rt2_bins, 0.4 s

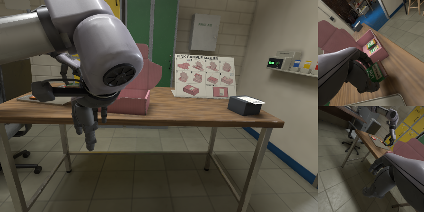R 445 -156 901, -2 11 -99, -16 98 12, 50, tips 15 15 124, 23 79 126, 5 79 126, -14 80 121, -35 80 109. L 423 352 911, 4 9 -99, -93 38 0, 52, tips 15 -13 124, 24 -80 125, 5 -81 125, -12 -42 58, -27 -39 53. Base. Camera 440 -514 1097, 43 84 -33, 90 -43 6

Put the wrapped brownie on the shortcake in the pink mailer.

0 128 128 128 128 128 128 123 128 128 128 128 128 128 128 128 128 128 128 128 128 128 128 176 87 132 128 128 124 156 128 128 128 128 128 128 128 128 128 128 128 128 128 128 128 128 128 128
